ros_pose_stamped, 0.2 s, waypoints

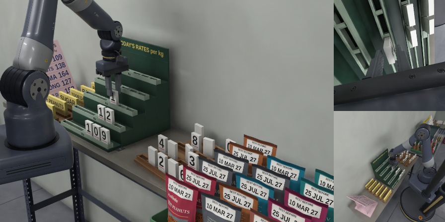R 397 192 160, 0 0 -100, -96 -29 0, 27. Base. Camera -165 -1448 762, 40 84 -37, 90 -43 -2
pose: {position: {x: 0.3972, y: 0.1920, z: 0.1602}, orientation: {x: -0.802, y: 0.597, z: 0.001, w: 0.002}}
gripper: {position: 0.0268}
base: {forward: 0.0000, left: 0.0000, turn_left: 0.000}

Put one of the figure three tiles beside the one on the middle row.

pose: {position: {x: 0.4012, y: 0.1778, z: 0.1749}, orientation: {x: -0.802, y: 0.597, z: 0.001, w: 0.003}}
base: {forward: 0.0000, left: -0.0001, turn_left: 0.000}
